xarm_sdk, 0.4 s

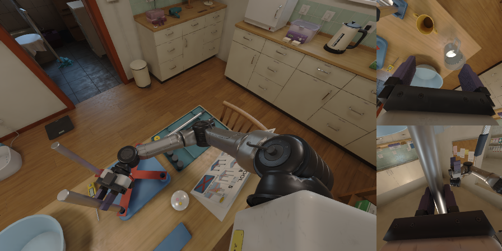R 479 -16 269, -6 100 -1, -100 -6 0, 24. L 360 330 310, 0 0 -100, 0 100 0, 94. Base. Camera 188 -67 808, 22 -54 -82, -92 -38 0
right.set_servo_cartesian([478.7, -16.2, 269.4, 154.2, 89.5, -112.2])
right.set_gripper_position(216)
left.set_servo_cartesian([360.2, 330.5, 310.1, 179.9, 0.0, -180.0])
left.set_gripper_position(850)
base.move(0.0, 0.0, 0.0)

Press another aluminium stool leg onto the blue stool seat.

right.set_servo_cartesian([479.4, -14.2, 266.2, 67.6, 89.9, -199.0])
right.set_gripper_position(126)
left.set_servo_cartesian([360.2, 329.5, 309.8, 180.0, 0.0, -180.0])
base.move(0.0, 0.1, 0.0)
